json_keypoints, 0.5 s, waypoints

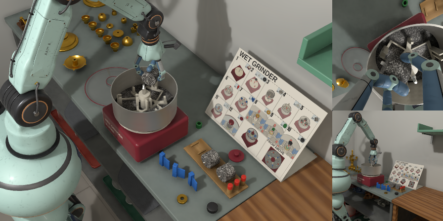R 455 14 254, 7 3 -100, -87 -49 -7, 53, tips 0 28 103, 32 18 147, -33 18 148. Base. Camera -258 -1009 1365, 41 55 -73, 80 -60 0
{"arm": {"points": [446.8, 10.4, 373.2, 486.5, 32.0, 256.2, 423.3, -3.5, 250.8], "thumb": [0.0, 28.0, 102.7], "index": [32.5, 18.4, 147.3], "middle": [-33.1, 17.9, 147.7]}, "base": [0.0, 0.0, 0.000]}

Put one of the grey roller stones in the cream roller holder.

{"arm": {"points": [444.7, 13.9, 373.1, 477.7, 32.2, 255.7, 428.0, 4.2, 251.3], "thumb": [0.0, 28.1, 102.6], "index": [16.5, 16.1, 143.2], "middle": [-17.0, 14.7, 143.7]}, "base": [0.3, -0.2, 0.001]}
